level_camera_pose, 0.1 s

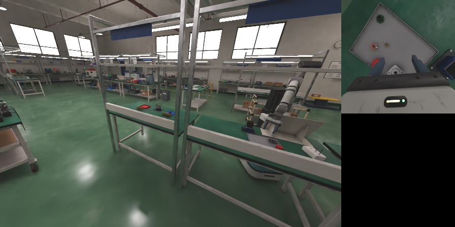R 996 541 990, -28 95 -11, -32 1 95, 76. Base. Camera 1492, 1 37 93, 100 -3 0
R749635498472595489468501595076 B500500500

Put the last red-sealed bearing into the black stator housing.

R749640487473595484453502588050
